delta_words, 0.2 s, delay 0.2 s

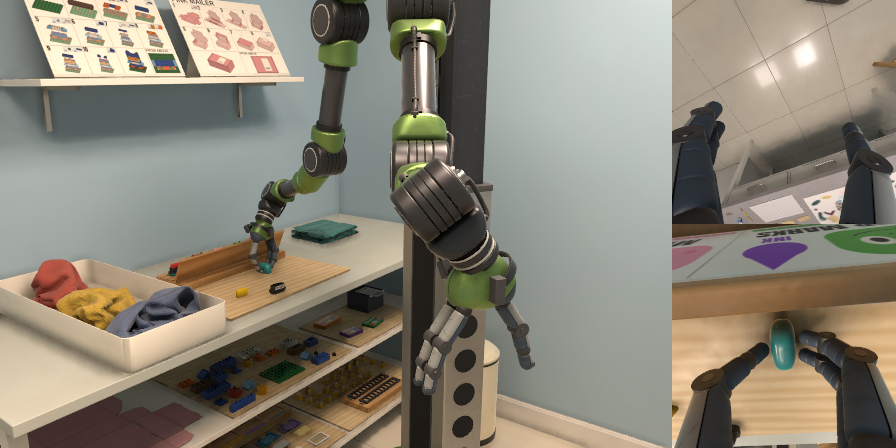R -247 598 1948, 1 100 0, 60 0 80, 32, tips 0 -25 146, 12 25 147, -12 23 147. L 176 361 717, 0 100 0, 94 0 34, 126, tips 0 75 145, 12 -74 147, -12 -74 147. Base. Camera 632, 0 23 97, 100 1 0

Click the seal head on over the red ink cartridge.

R down 4 tipaway 0 close 22t500505500i500492500m500493500 L right 0 tipaway 0
